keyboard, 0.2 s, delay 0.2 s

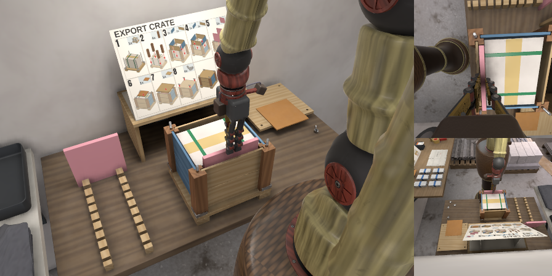R 54 652 696, 1 100 0, -43 0 90, 12. Base. Camera 917, -2 67 74, 100 3 0

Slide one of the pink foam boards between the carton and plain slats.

> f3 x1
